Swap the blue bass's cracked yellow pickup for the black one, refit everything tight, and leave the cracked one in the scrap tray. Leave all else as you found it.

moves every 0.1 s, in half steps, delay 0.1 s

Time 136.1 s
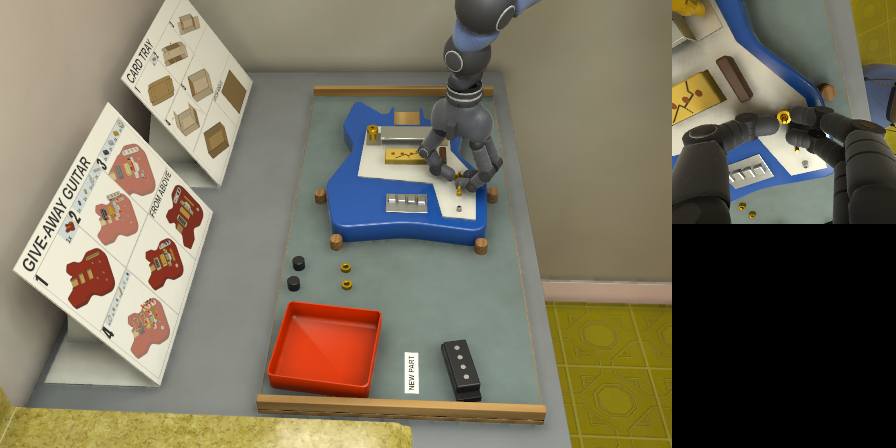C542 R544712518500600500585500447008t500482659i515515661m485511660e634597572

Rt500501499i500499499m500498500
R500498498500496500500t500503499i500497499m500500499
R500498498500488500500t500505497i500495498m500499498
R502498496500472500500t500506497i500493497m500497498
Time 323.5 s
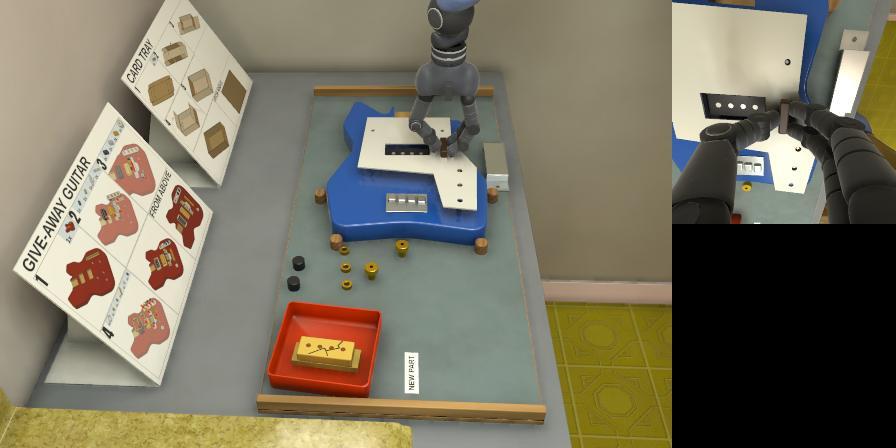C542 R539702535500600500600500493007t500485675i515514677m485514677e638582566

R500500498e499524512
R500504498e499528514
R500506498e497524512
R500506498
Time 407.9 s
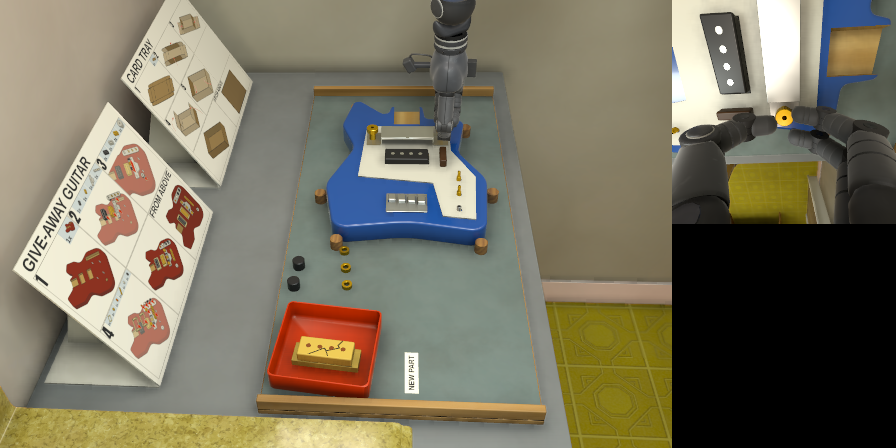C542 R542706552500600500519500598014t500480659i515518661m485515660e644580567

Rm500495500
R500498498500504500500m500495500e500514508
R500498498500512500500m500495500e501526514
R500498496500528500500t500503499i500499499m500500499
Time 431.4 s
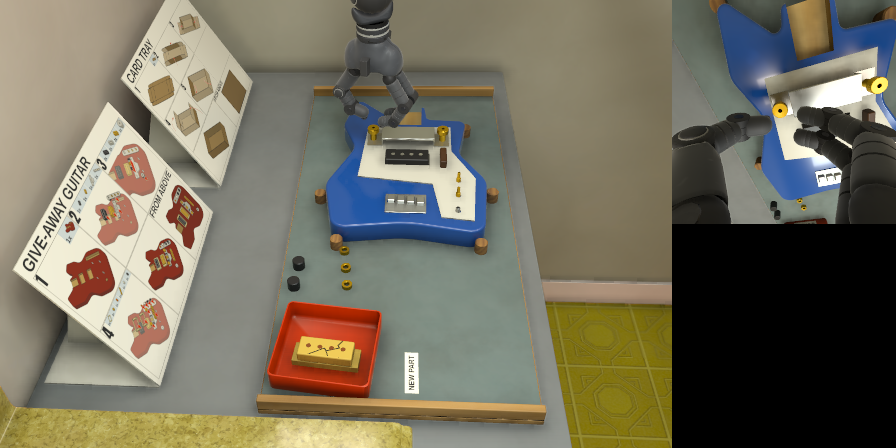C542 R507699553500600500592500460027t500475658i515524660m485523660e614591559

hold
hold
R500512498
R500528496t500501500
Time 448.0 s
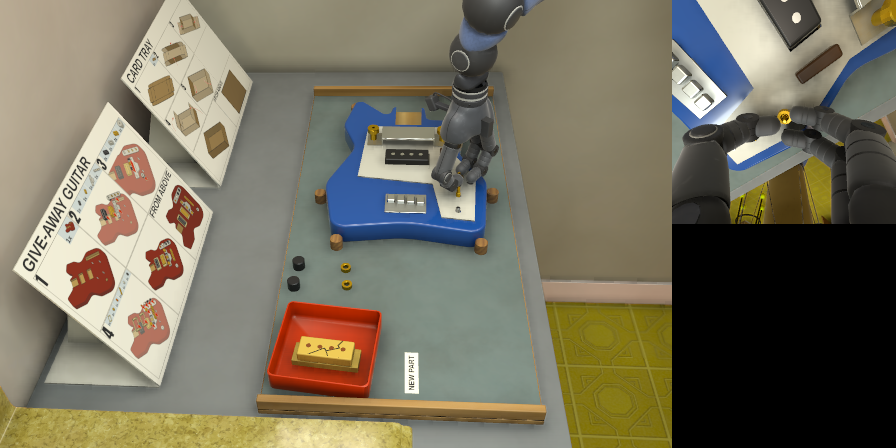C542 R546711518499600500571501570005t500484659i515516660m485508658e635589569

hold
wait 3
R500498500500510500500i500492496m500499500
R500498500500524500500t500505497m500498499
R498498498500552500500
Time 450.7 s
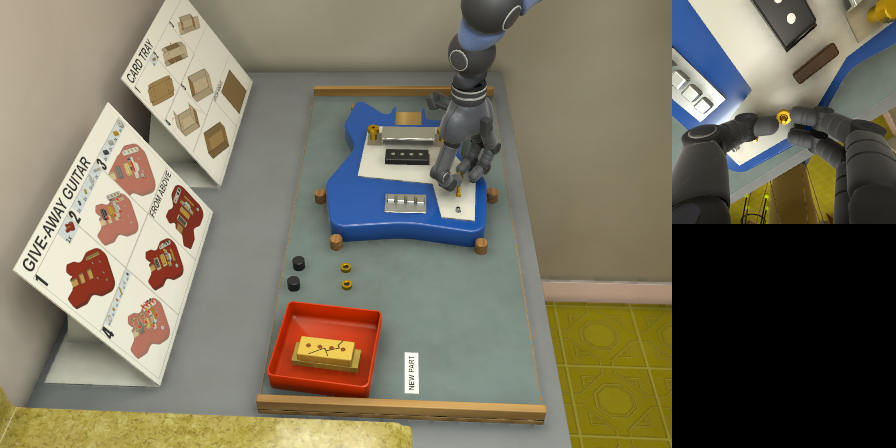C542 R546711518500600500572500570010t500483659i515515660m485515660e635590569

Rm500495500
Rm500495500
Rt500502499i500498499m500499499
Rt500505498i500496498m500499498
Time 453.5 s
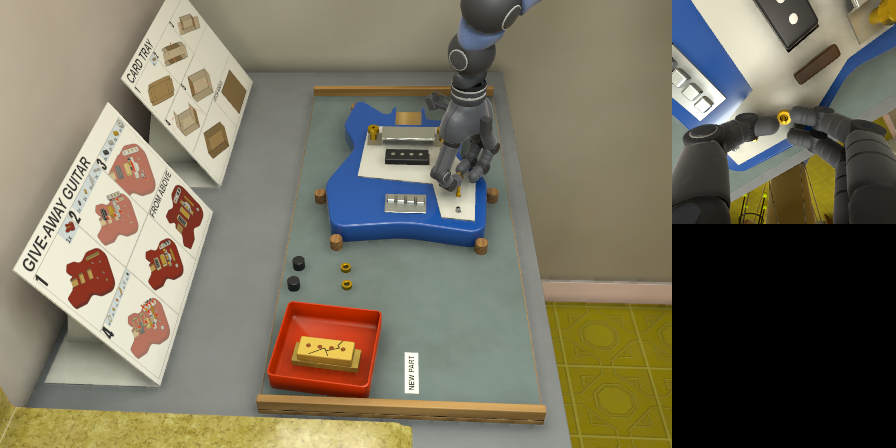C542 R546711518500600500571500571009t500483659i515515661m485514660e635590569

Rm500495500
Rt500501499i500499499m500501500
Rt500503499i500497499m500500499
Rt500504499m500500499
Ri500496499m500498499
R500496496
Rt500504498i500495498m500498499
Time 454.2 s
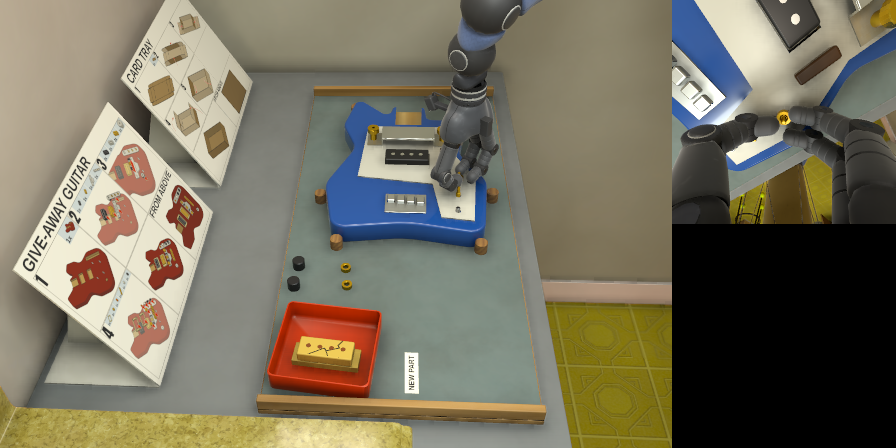C542 R546711518500600500571500570006t500483659i515515661m485508659e635590569

Rt500503499m500499500
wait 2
R502498496500508500500
R500498496500518500500e500504502
R498498496500546500500
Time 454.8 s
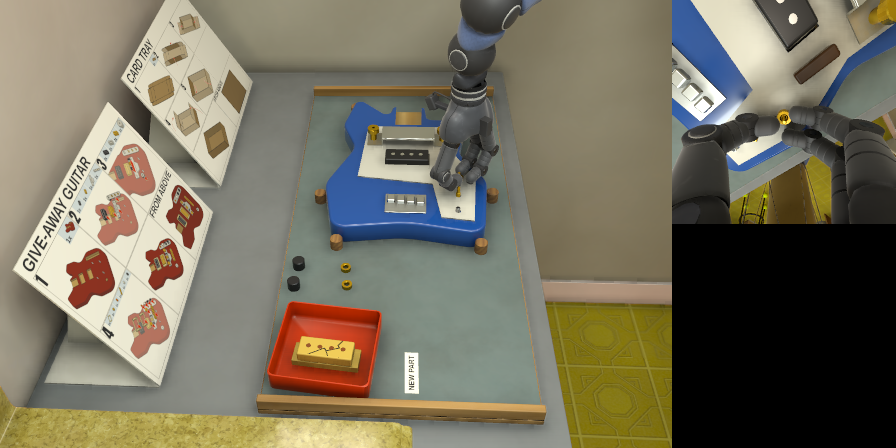C542 R546711518500600500578500562006t500483659i515515661m485508659e635590569

R496498494502576500500t500503498i500494497e496512504
R496498494502590500500
R496498496502594500500e496516506
R494498496500594500500t500504498i500493497m500499499
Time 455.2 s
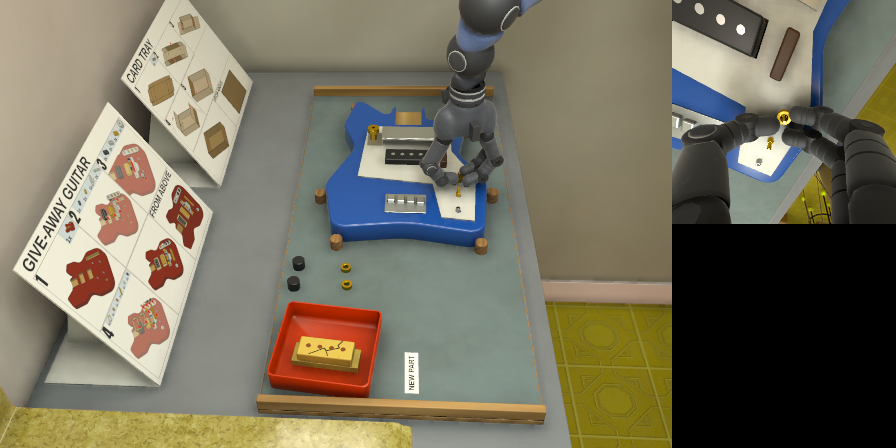C542 R545711517500600500600500500006t500483659i515515661m485508659e634592570

R494498498500596500500m500498499e498516506
R494498498500586500500t500503499i500495498m500499500
R496498498502560500500t500501500i500499500m500500501
R498498498502530500500t500498500i500501500m500503501
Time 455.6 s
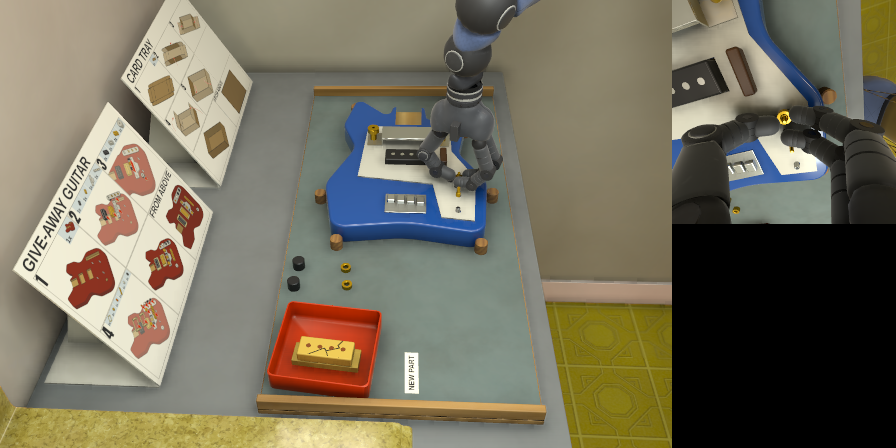C542 R544711518500600500585501448005t500484659i515515661m485507659e633595571

R500498496500498500500t500497500i500503500m500504500
R502498496500468500500t500495500i500504500m500505500
R506498496500436500500t500495500i500505500m500508500e504492498
R508498496500414500500t500498500m500508501
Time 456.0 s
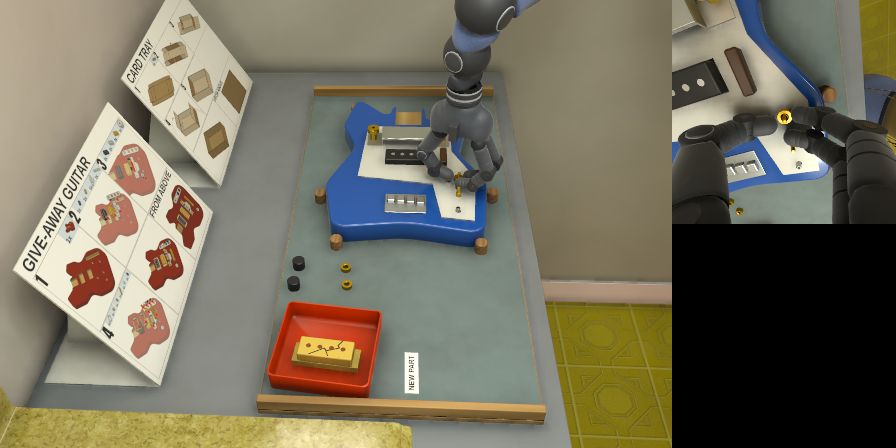C542 R544712517500600500598500478016t500479659i515519661m485514659e633594570

R508496498500406500500i500501499
R506496498498404500500t500501500e508490500
R506496500498404500500i500499499m500502500
R508496500500406502500t500503500i500498500m500499500e508490498
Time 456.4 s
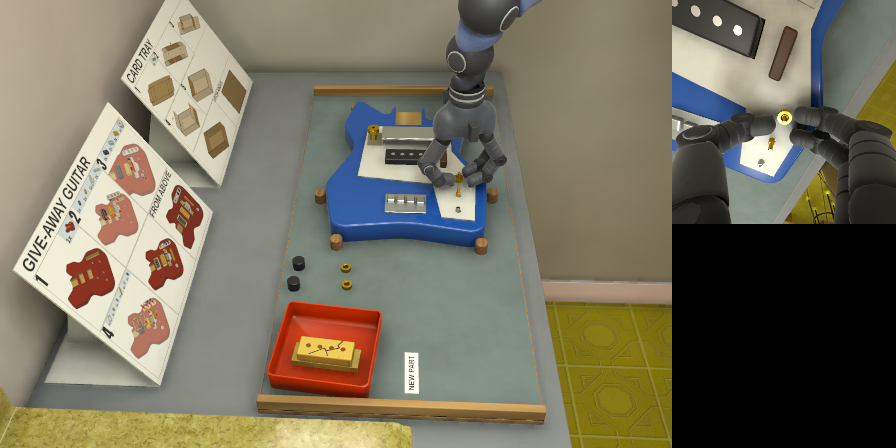C542 R546711517500600500588500548018t500479659i515520660m485518660e634591570

R506496500500428502500t500506500i500495500m500495500e506492498
R504498500500458500500i500495500m500495500
R502498498500482500500t500504500i500495500m500495500
Rt500499500i500495500m500495500
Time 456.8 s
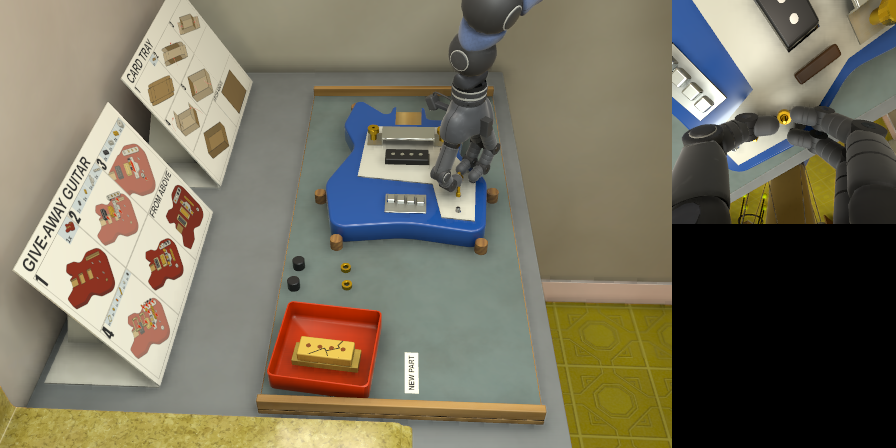C542 R546711518500600500571500571009t500483659i515516661m485514660e635590569

Ri500499499m500495500
Ri500500499m500495500
R500498496t500501499i500498499m500500499
R500496496500508500500t500504498i500496499m500500499
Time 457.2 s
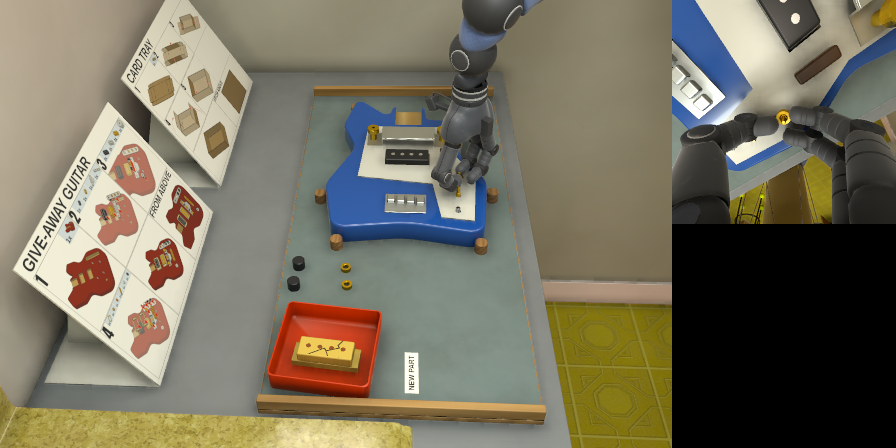C542 R546711518500600500571500570007t500482659i515515660m485509660e635590569

R500496496500518500500t500505497i500495498m500499498
R498498496500542500500
R496498494500572500500i500494497e494516504
R496498494502590500500t500505498m500498500
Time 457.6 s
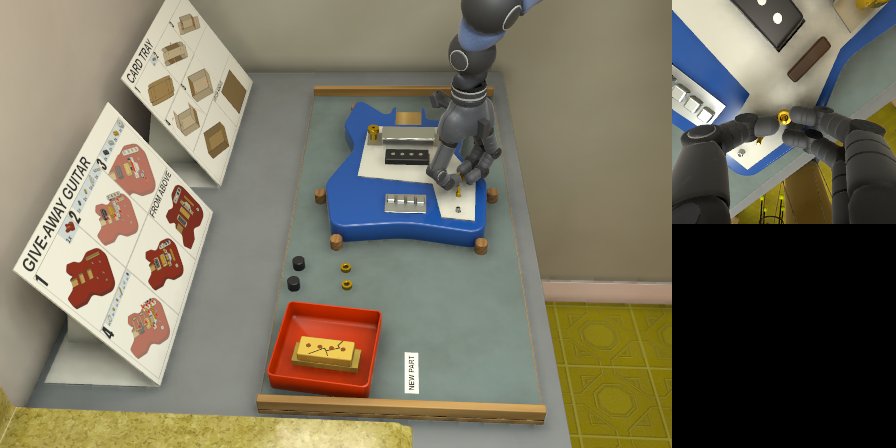C542 R545711517499600500593501536006t500483659i515515661m485508658e634591570

R496498496502592500500t500506497i500493497e494514504
R494498496500594500500m500498500
R494498498500596498500t500507497i500492497e492518504
R496498498500590500500t500504498i500495498
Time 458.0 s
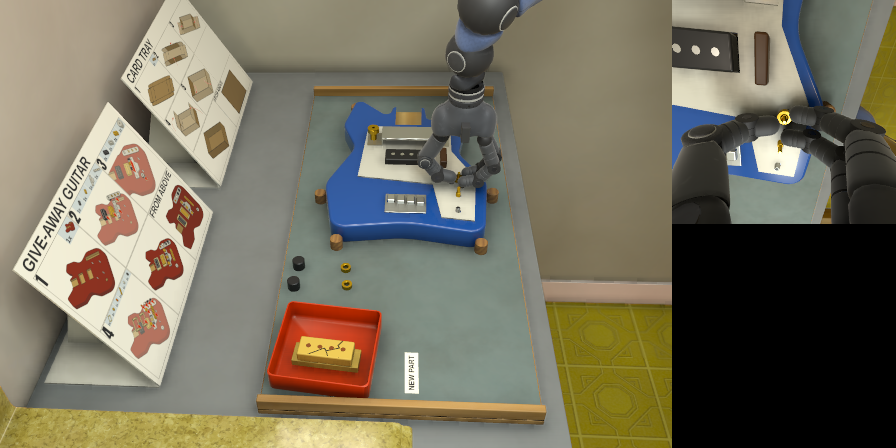C542 R544711517500600500594500466005t500484659i515516661m485506658e633594570

R498498498502562500500t500501499i500499499m500501500
R500498498500532500500t500499500i500501500m500502500
R500498496500500500500t500497500i500503500m500504500
R502498496500472500500t500496500i500504500m500505500e500496498
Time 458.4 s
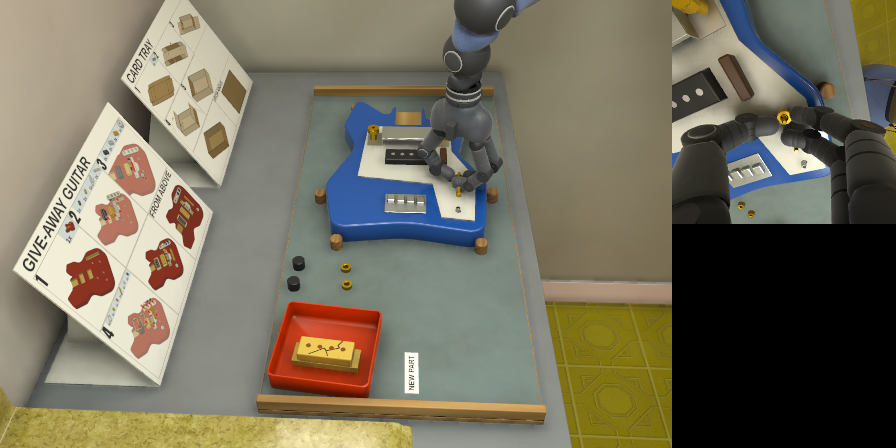C542 R544711517500600500586500449007t500483659i515516661m485508658e633596571

R504498496500440500500t500495500i500505500m500507501
R506496496500414500500t500498500i500502500m500508502e504490498
R508496498500406502500m500507502
R508496498498404502500i500499499m500505501e508490498
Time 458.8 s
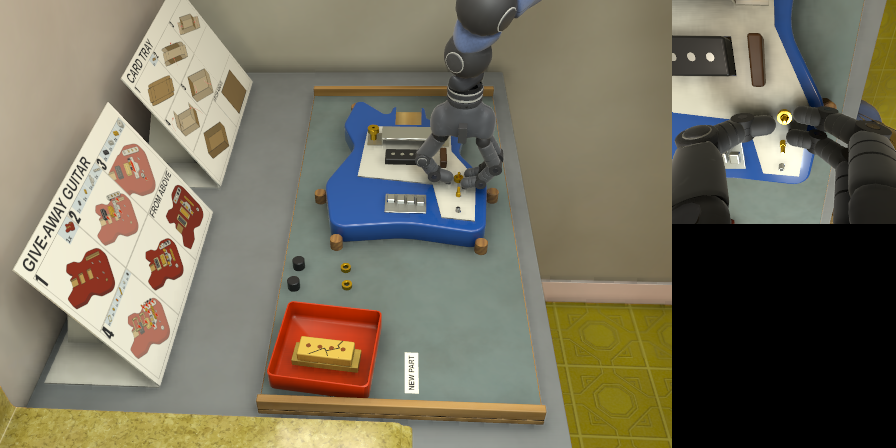C542 R545711517500600500600500503017t500479659i515520661m485516660e634593570

R508498500498406500500t500501500e508488498
R506496500500406500500t500503500i500498499m500499500e504490498
R504496500500424500500t500506500i500495500m500495500
R504498500500456500500i500495500
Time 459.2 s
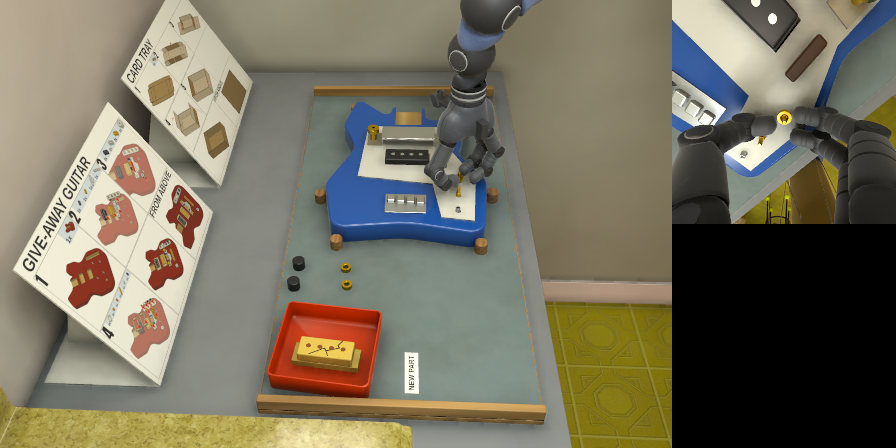C542 R546711518500600500574500567011t500483659i515517660m485516660e634590569

R502498498500482500500t500504500i500495500m500495500
R502498498500494500500t500499500i500495500m500495500
Ri500500499m500495500
Ri500500499m500495500
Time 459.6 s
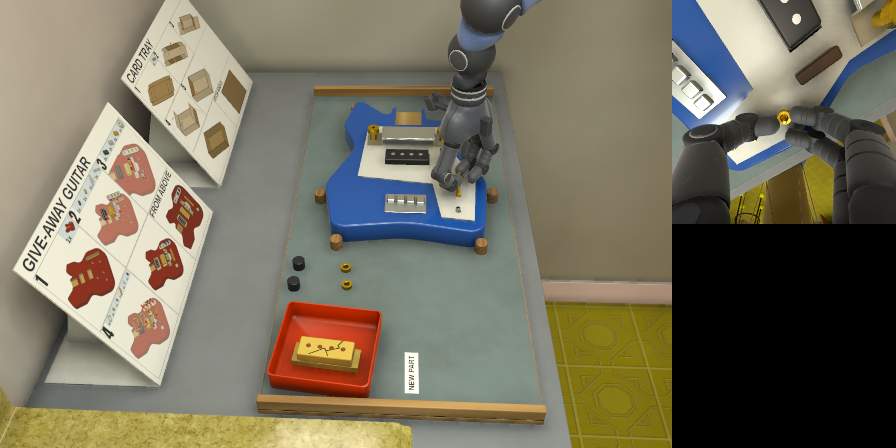C542 R546711518500600500571500571008t500482659i515515661m485511660e635590569

R500498496t500501499i500498499m500500499
R500498496500506500500t500504498i500496499m500500499
R500498496500516500500m500500499
R498498496502540500500i500495498e498506502
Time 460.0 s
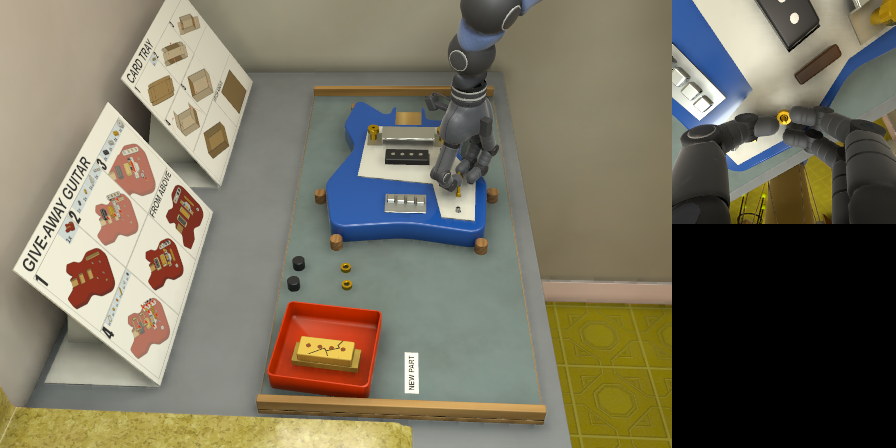C542 R546711518500600500575500567007t500483658i515515660m485509659e635591570

R498498494502570500500t500504498m500498499
R496498494500588500500i500494497e500514506
R496498496500594500500t500505498i500493497m500498499
R494498496502596500500m500498499
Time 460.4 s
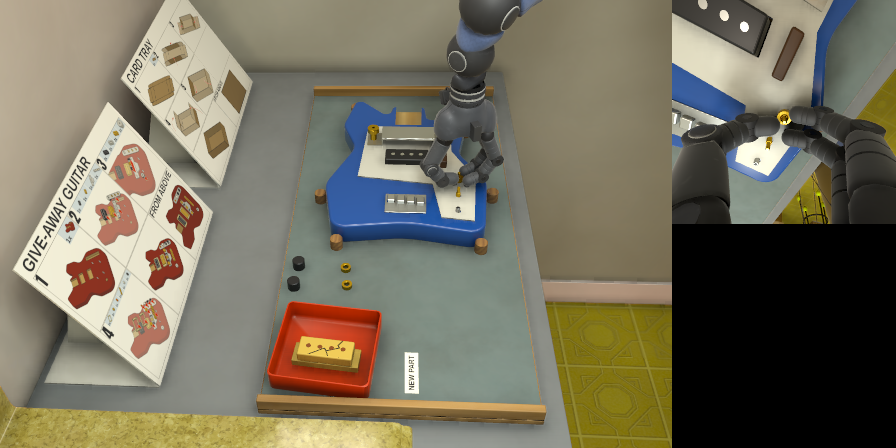C542 R545711517500600500599500512006t500484658i515515661m485508658e634592570

R494498498502596500500t500506497i500492496e494516504
R496498498500590500500t500504498i500494497
R498498498500566500500t500501499i500498499m500501500
R498498498500536500500t500499500i500501500m500502501
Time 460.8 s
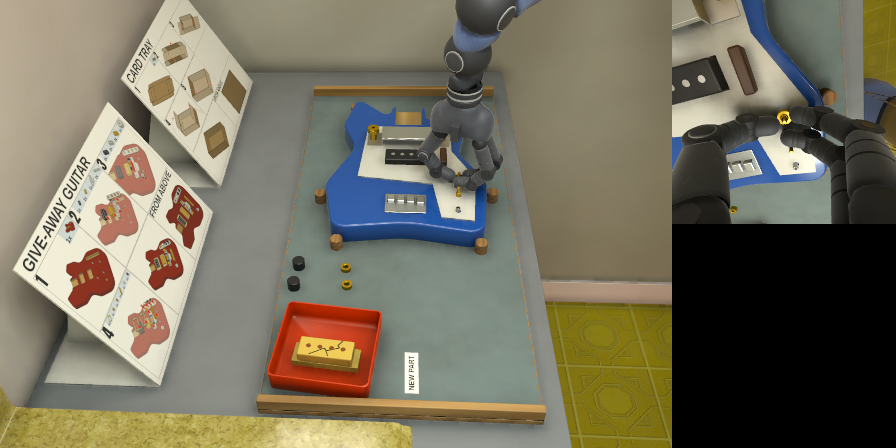C542 R544711517500600500587500451005t500484658i515515661m485507658e633595571

R500498496500504500500t500497500i500503500m500504501
R502498496500474500500t500496500i500504500m500505500
R504496496500442500500t500495500i500505500m500505500e502490498
R506496496500416500500t500498500i500503500m500506500
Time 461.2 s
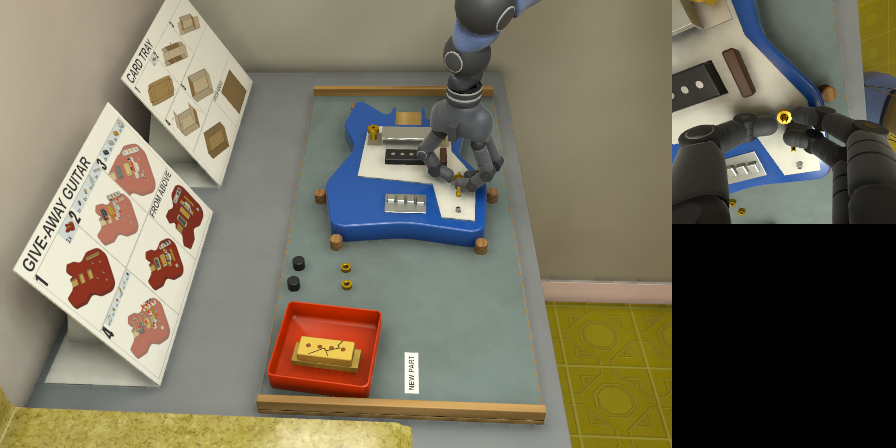C542 R544711517500600500597500475014t500479658i515519661m485512658e633595571

R508496498500406500500i500501500m500507501e506488498
R508498498500406502500e508490498
R506496500500406502500m500504501e508490498
R506496500500406500500m500502501
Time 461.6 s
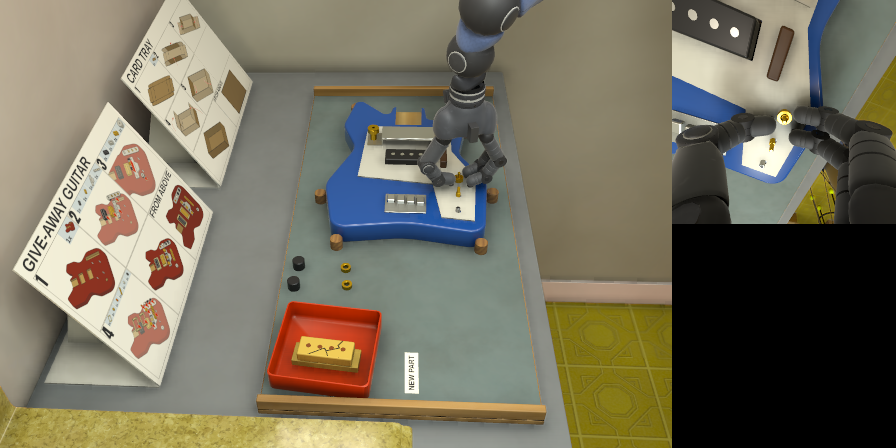C542 R545712517499600500593501536017t500479658i515520661m485518659e634591570

R506496500498422500500t500506500i500494499m500496501
R504498498500452500500
R502498498500478500500m500495500
Rt500498500i500495500m500495500
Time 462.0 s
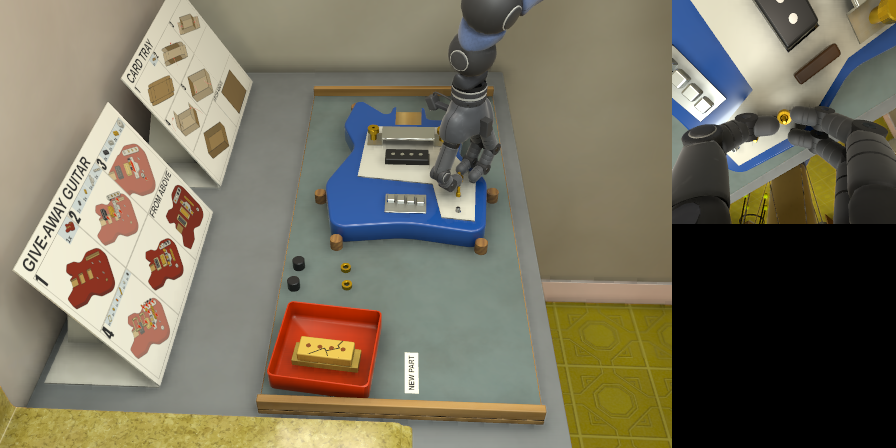C542 R546711518500600500571500570009t500484659i515516660m485514660e635590570

R502498498t500498500i500499500m500495500
Rm500495500
Ri500501500m500495500
Rt500502499i500498499m500500499
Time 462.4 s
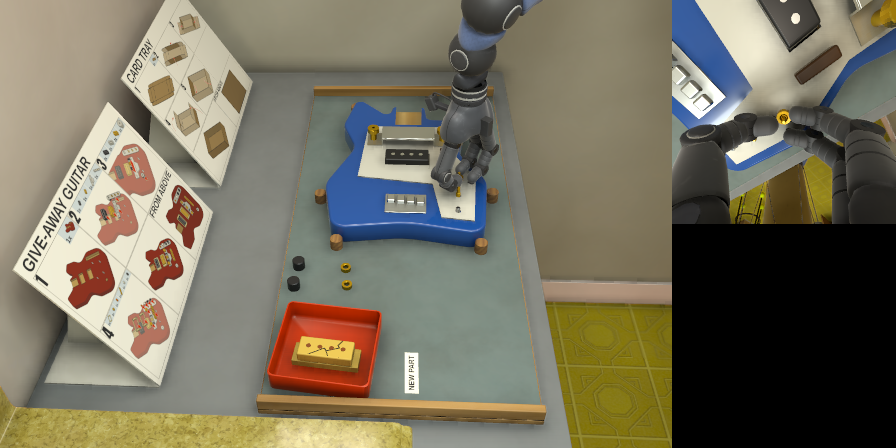C542 R546711518500600500571500570008t500482659i515515660m485508660e635591570

R500498496500510500500t500505497i500496498m500499498e500500500
R500498496500524500500t500504498e498502500
R498496496502552500500t500504498
R496496494502580500500i500495498m500499500
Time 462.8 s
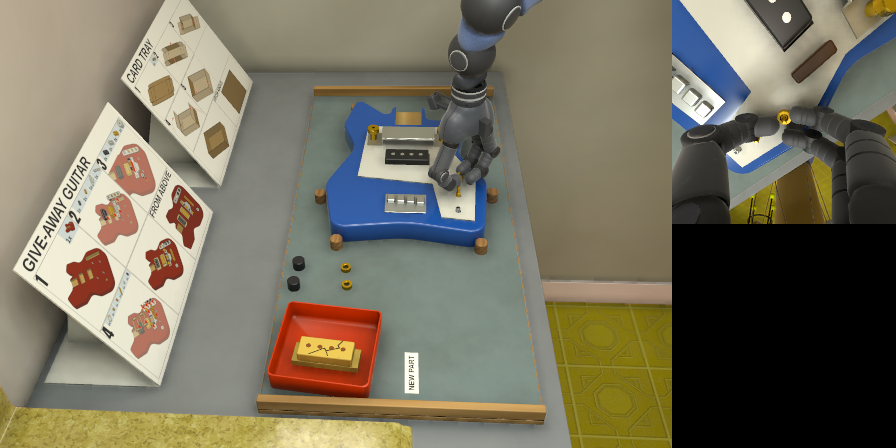C542 R546711518500600500584500554006t500483658i515515660m485508658e634591570

R496498496500592500500t500505498i500494498m500498500e498516506
R496496496500594500500
R494496498502594500500t500506497i500493497m500498499
R494498498502596500500t500507497i500492497m500498499e494516504
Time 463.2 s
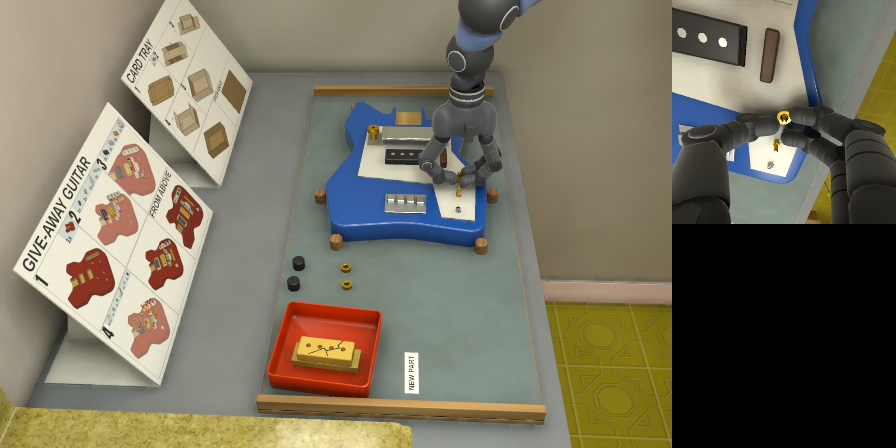C542 R544711517500600500599500487005t500484659i515515661m485506658e633594570

R496498498500582500500t500503498i500496498m500499499
R498498498500554500500t500499500i500499500m500501501
Rt500498500i500501500m500503501
R502498496500492500500t500497500i500503500m500505501
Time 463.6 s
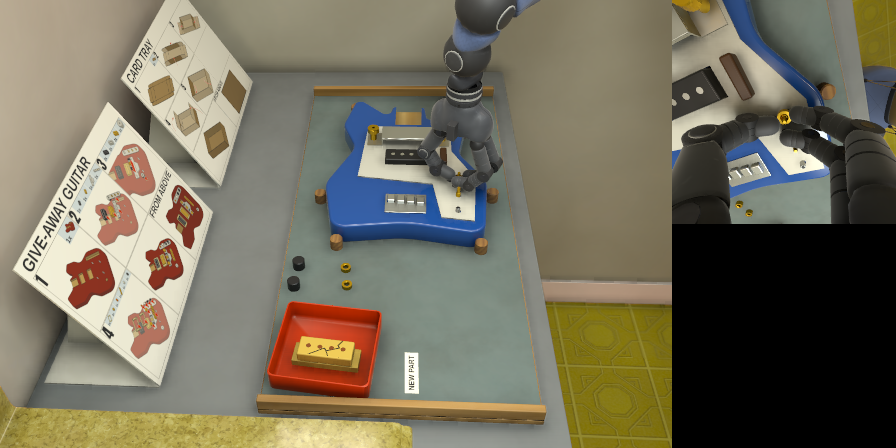C542 R544711517500600500586500448006t500483659i515515661m485507658e633595571

R502498496500462500500t500495500i500505500m500505500
R504498496500430500500i500505500m500509501e502490498
R506496496500410500500t500498500i500502500m500509501
R508496498500406500500
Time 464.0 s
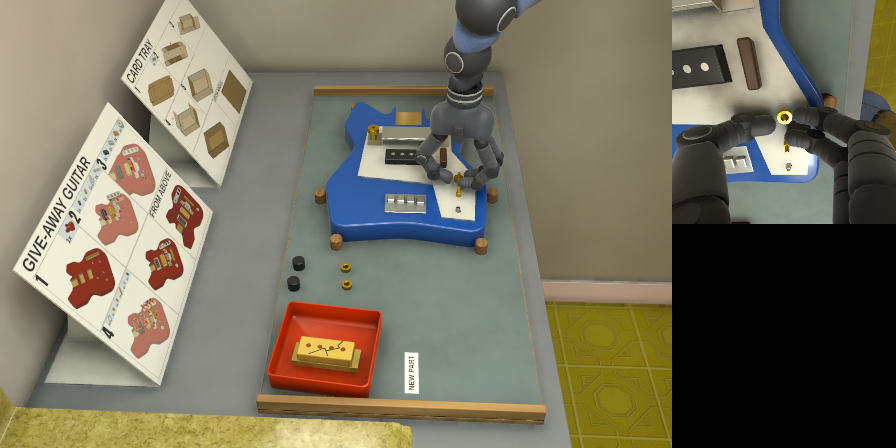C542 R545711517500600500600500500017t500479659i515520661m485516659e633593570

R508496500498404500500t500501500e508490498
R508498500498404502500e508488496
R506496500500410502500t500505500i500496500m500497501e508490498
R504496500500436500500t500506500i500494499m500496500
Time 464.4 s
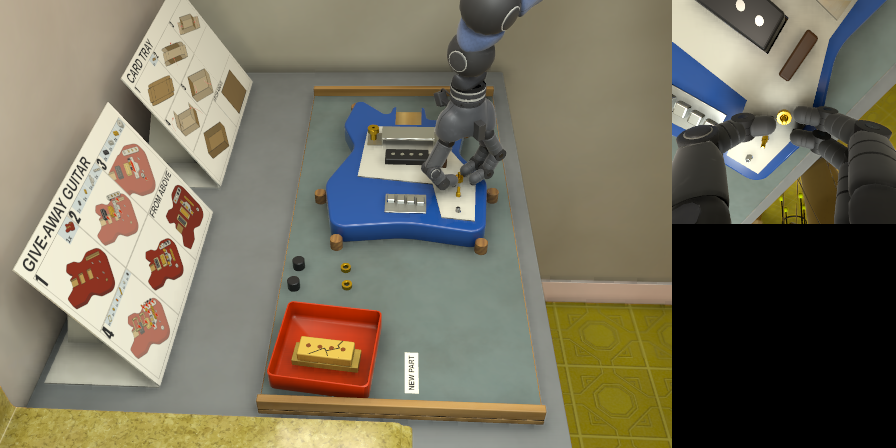C542 R546711518500600500578500563014t500481659i515518661m485517660e635590569

R502498498500466500500m500495500
R502498498500484500500t500504500i500494500m500495500
Rt500498499i500499499m500495500
Rt500498499m500495500
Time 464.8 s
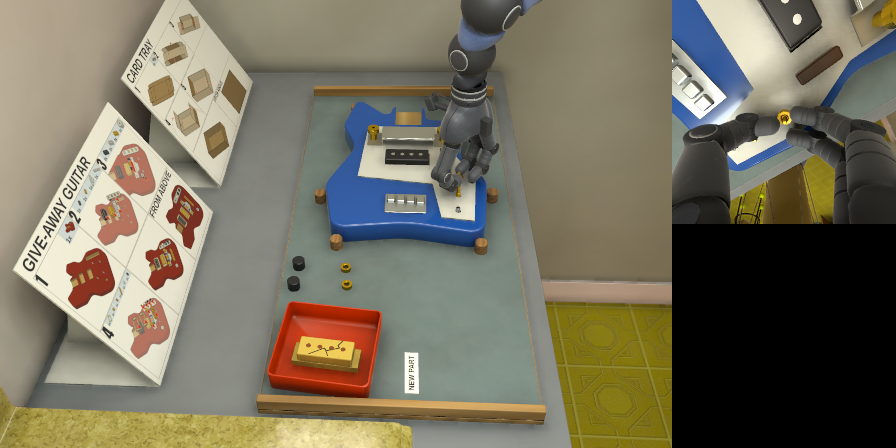C542 R546711518500600500571500571008t500483659i515515661m485511660e635590569

Ri500500499m500495500
R500496496500502500500t500501500i500498500m500500499
R500496496500510500500t500504499i500497499m500500499
R500498496500522500500t500505498i500495498m500500498
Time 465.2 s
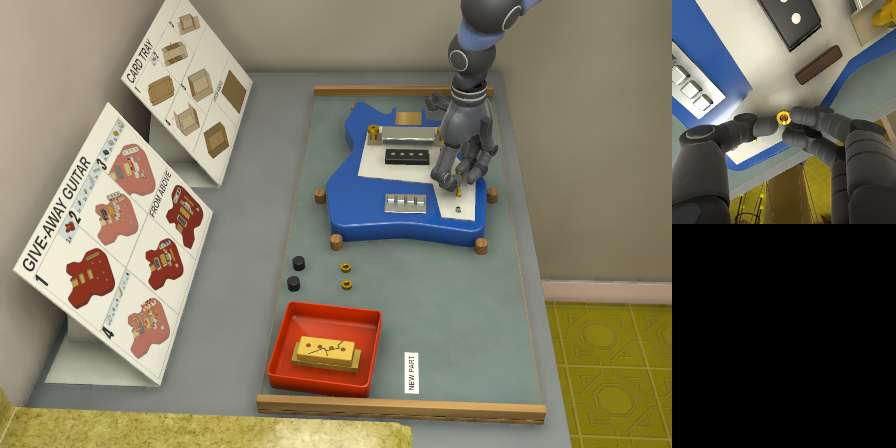C542 R546711518500600500573500569007t500483658i515515661m485509659e635590569

R498498496502550500500t500505498m500498499
R496498494502578500500t500504498e496512504
R496498494500590500500t500505498
R496498496500592500500i500494497e496516506
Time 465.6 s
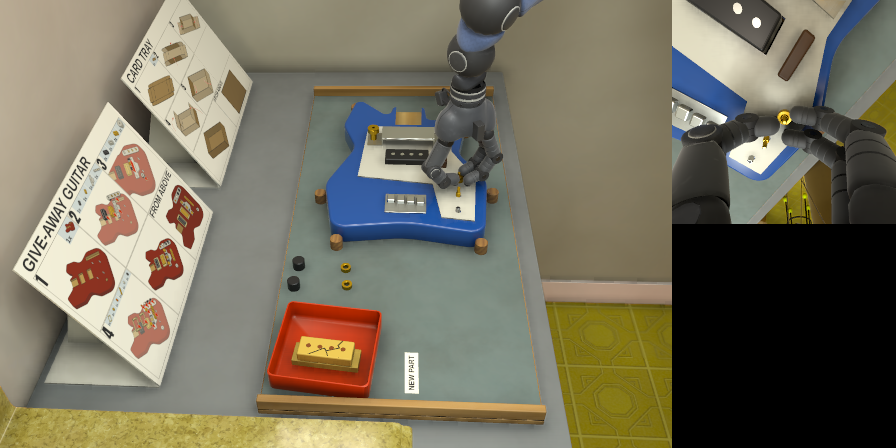C542 R545711517500600500597500524006t500483658i515516661m485508658e634592570

R496498496502594500500t500505497i500493497
R496498498502598498500t500506497i500492497m500498500e494514504
R496498498500584500500t500504498i500496498m500499500
R498498498500556500500t500501500i500499500m500501500
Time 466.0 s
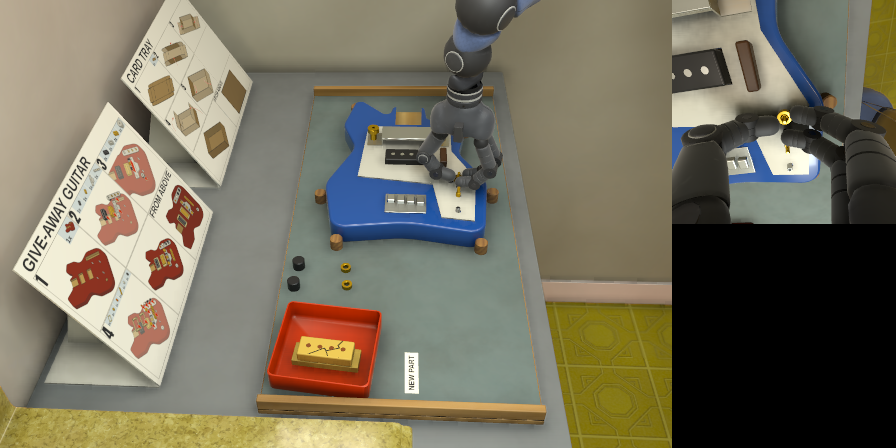C542 R544711518500600500588500453005t500484659i515516661m485506658e633595571

R500498496500524500500t500498500i500501500m500503500
R500498496500496500500t500497500i500503500m500504500
R502498496500466500500t500496500i500505500m500505500
R506498496500432500500i500505500m500504500e504490498
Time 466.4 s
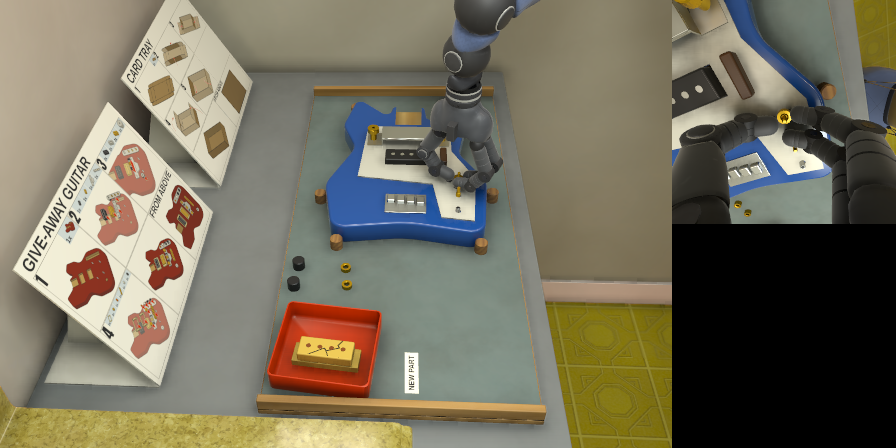C542 R544712517500600500591500457011t500481659i515518661m485510658e633595571

R508496496500412500500i500502500m500507501
R508496498500406502500i500500499m500507501
R506496498498406502500i500499499m500506501e508492500
R506498500498406500500m500503501
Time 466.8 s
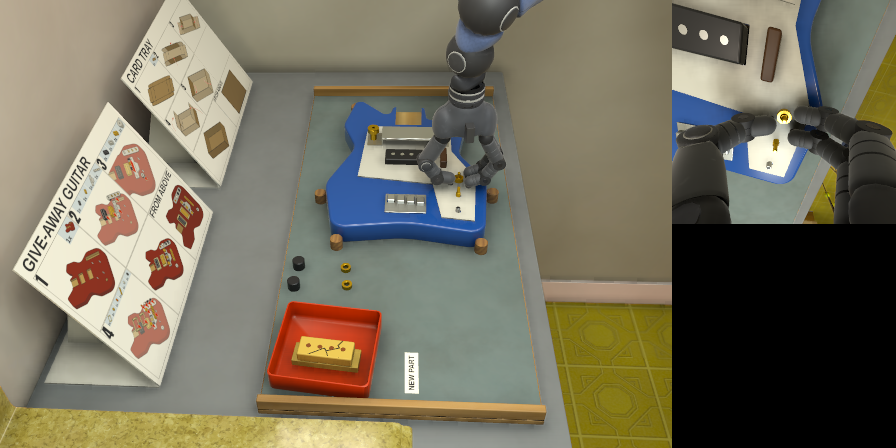C542 R545711517500600500594500533017t500479659i515520660m485518659e634592570

R506496500500406500500t500504500i500497500m500498501
R504496500500430502500t500506500i500495500m500496501e506494498
R504496500500462500500i500495500m500495500
R504498498500484500500t500504500i500495500m500495500
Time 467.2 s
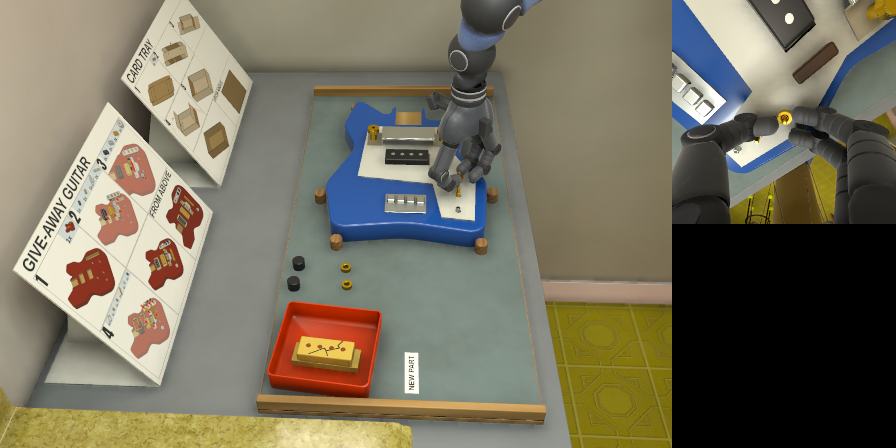C542 R546711518500600500572500569010t500483659i515516660m485515660e635590569

Rt500498500i500495500m500495500
Ri500500499m500495500
Ri500500499m500495500
Rt500501499i500498499m500500499
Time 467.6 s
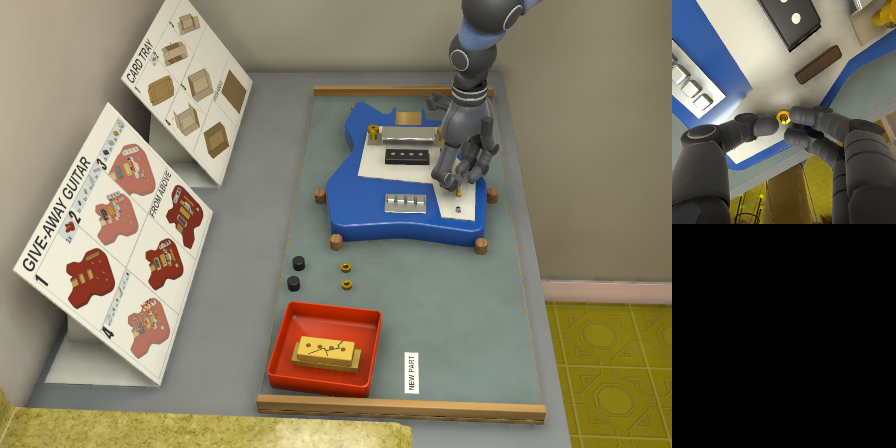C542 R546712518500600500571501571008t500482659i515515660m485509660e635590569

R500498496500508500500t500504498i500496499m500500499
R500496496500520500500m500500499
R498496496502546500500
R496498494502576500500t500504498i500495498m500499499e492512502
